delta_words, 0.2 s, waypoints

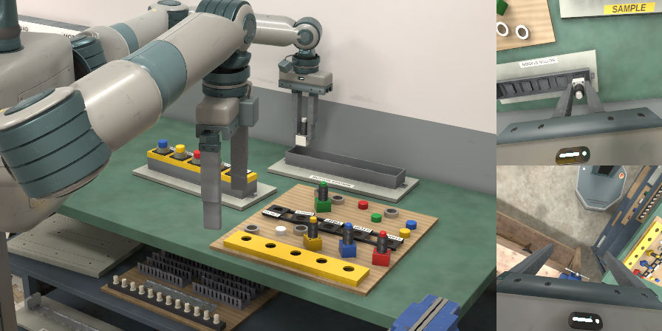R -34 508 1100, 0 100 0, 25 0 97, 128. L 139 728 1978, 0 100 0, -85 0 53, 28. Base. Camera 820, 0 38 92, 100 0 0

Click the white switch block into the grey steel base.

R near 1 tipaway 0 L down 12 away 2 tipaway 0 close 10 B500500500
